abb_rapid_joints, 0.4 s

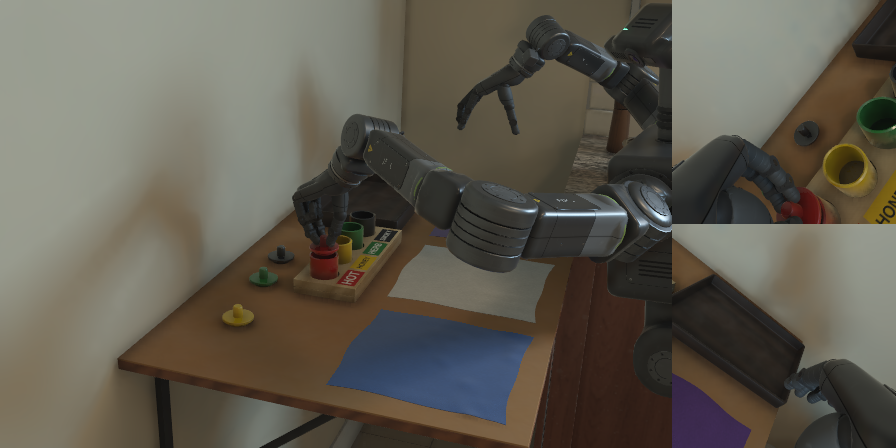R joints 117 56 -75 117 -94 89 -131, 454 -195 1083, 0 0 -100, 97 22 0, 96, tips 15 -12 123, 21 106 124, 4 106 125, -13 107 122, -28 104 102. L joints -45 109 63 105 87 -63 28, 514 357 997, 0 0 -100, -99 12 0, 9, tips 15 -33 124, 23 -57 125, 6 -57 125, -10 -43 56, -22 -42 51. Torso joints 211. Base. Camera -210 1457 1531, 50 -79 -36, -84 -54 1
T_ROB_R: MoveAbsJ [116.7,55.8,-74.7,116.9,-93.8,88.6,-130.7], vmax, fine, tool0;
T_ROB_R: g_MoveTo 96.0;
T_ROB_R: Set_thumb [14.9,-12.0,123.1];
T_ROB_R: Set_index [21.1,105.6,124.2];
T_ROB_R: Set_middle [3.9,106.3,125.3];
T_ROB_R: Set_ring [-12.6,106.7,121.6];
T_ROB_R: Set_little [-28.2,104.3,102.2];
T_ROB_L: MoveAbsJ [-44.6,108.8,63.4,105.5,87.2,-63.4,28.3], vmax, fine, tool0;
T_ROB_L: g_MoveTo 8.7;
T_ROB_L: Set_thumb [14.8,-33.2,124.2];
T_ROB_L: Set_index [23.3,-57.3,124.9];
T_ROB_L: Set_middle [6.2,-56.5,125.3];
T_ROB_L: Set_ring [-9.9,-42.7,56.1];
T_ROB_L: Set_little [-21.9,-41.6,50.6];
Set_torso [211.3];
Set_base [0.0,0.0,0.0];

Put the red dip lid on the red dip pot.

T_ROB_L: MoveAbsJ [-45.2,108.4,62.9,105.8,86.6,-62.4,28.5], vmax, fine, tool0;
T_ROB_L: g_MoveTo 0.0;
T_ROB_L: Set_thumb [14.7,-41.2,122.1];
T_ROB_L: Set_index [22.6,-54.1,123.8];
T_ROB_L: Set_middle [6.4,-51.7,123.1];
T_ROB_L: Set_ring [-10.1,-42.6,56.0];
T_ROB_L: Set_little [-21.4,-41.1,50.9];
